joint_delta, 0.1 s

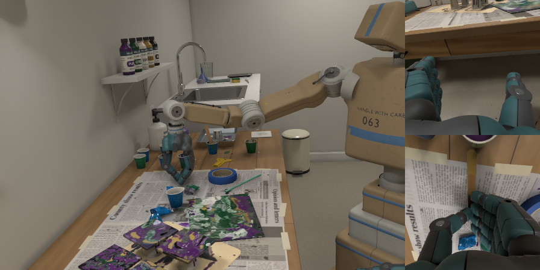R joints 58 46 47 34 -106 -156, 649 -536 787, 1 -1 -100, -79 61 -2, 0, tips 0 -11 180, 43 6 183, 14 6 183, -14 6 183, -43 6 183. L joints 11 35 94 82 -48 32, 626 266 706, 68 -61 -42, -70 -71 -9, 156, tips 0 97 180, 43 -93 183, 14 -93 183, -14 -93 183, -43 -93 183. Torso joints 344. Camera 1302 610 1323, -54 -79 -28, -81 58 -9

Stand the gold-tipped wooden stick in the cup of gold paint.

R516501504496483505501t500517492i500493497m500493497r500493497l500493497 L499501502500501501500
